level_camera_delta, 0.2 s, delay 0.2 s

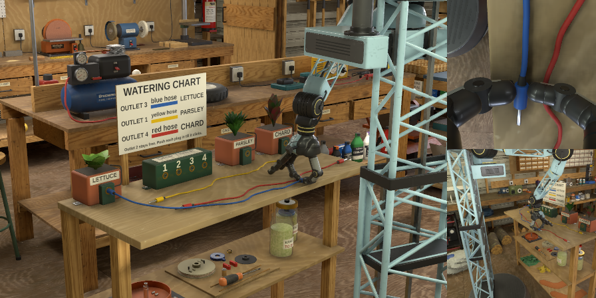R 277 730 2208, -4 100 5, -69 -6 72, 10, tips 0 -18 158, 30 121 160, 0 16 161, -30 125 157. Base. Camera 735, 0 27 96, 100 0 0

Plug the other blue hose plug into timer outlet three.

R501495499500500500490t500521486i500491508m500467476r500488510 B500500500
